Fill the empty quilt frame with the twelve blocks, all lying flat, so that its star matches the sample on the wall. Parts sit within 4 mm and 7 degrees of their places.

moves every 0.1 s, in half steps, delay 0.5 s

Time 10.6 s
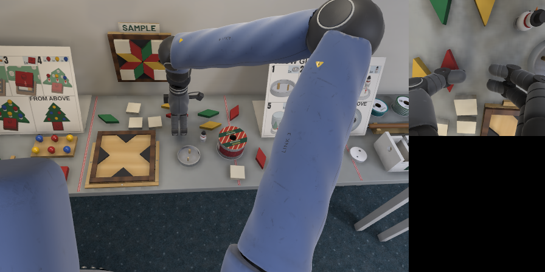C553 R490712418500600500510500401035t500471658i515528660m485528660e562568358

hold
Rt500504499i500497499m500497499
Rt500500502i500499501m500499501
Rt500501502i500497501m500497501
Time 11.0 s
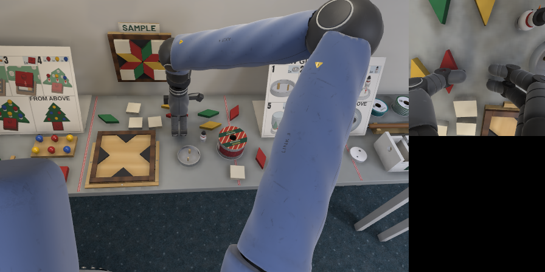C553 R490712418500600500510500401034t500471658i515527660m485527660e562568358

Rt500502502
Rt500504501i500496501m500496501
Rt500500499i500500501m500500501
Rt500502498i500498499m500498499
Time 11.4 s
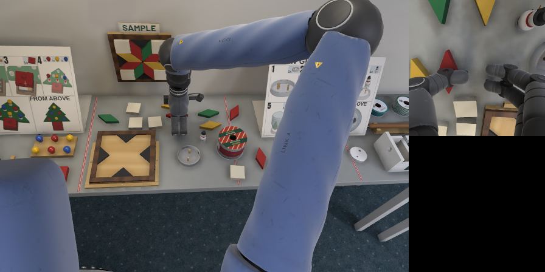C553 R490712418500600500510500401024t500476657i515523659m485523659e562568358

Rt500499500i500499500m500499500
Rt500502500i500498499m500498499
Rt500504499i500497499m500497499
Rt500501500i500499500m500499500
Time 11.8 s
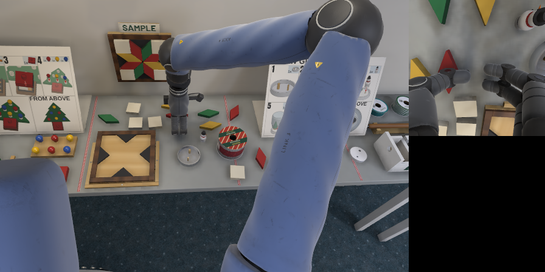C553 R490712418500600500510500401019t500478658i515520660m485520660e562568358

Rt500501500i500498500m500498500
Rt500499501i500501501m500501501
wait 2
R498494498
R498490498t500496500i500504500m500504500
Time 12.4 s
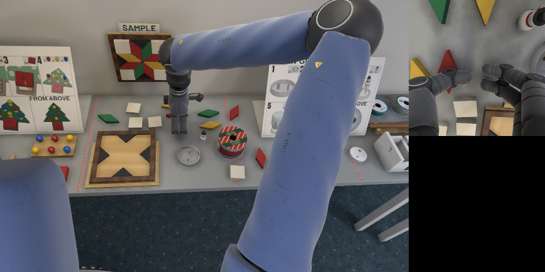C553 R490712418500600500510500401015t500481658i515518660m485518660e562568358

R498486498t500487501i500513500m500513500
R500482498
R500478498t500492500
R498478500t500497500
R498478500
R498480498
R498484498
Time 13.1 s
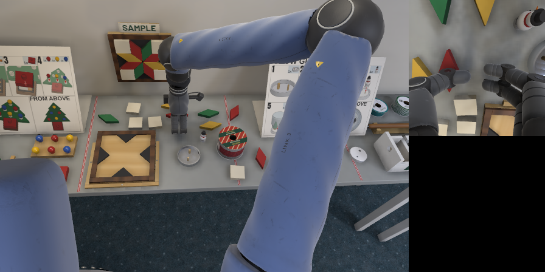C553 R490710418500600500510500401030t500473659i515525660m485525660e563567357

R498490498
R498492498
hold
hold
